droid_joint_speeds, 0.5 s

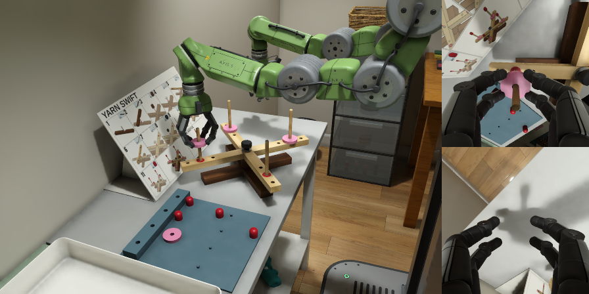R joints 16 7 55 38 44 -125 -108, 557 -333 110, 0 0 -100, -72 70 0, 45, tips 19 -30 147, 18 30 147, -18 30 146, -18 -30 146. L joints -7 18 54 30 45 -127 92, 606 131 149, 0 0 -100, -76 -65 0, 23, tips 19 19 146, 18 -20 146, -18 -24 146, -18 23 146. Torso joints 750. Base. Camera 143 1050 703, 34 -80 -49, -93 -36 -5

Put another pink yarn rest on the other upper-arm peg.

[0.00, 0.00, 0.00, 0.00, 0.00, 0.00, 0.00, 0.65, 0.000, 0.000, 0.000, 0.000, 0.000, 0.000, 0.000, 0.000, 0.000, 0.000, 0.000, 0.000, 0.00, 0.04, -0.26, 0.02, -0.18, 0.31, -0.18, 0.94, 0.000, 0.000, 0.000, 0.000, 0.000, 0.000, 0.000, 0.000, 0.000, 0.000, 0.000, 0.000, 0.000, 0.000, 0.000, 0.000]
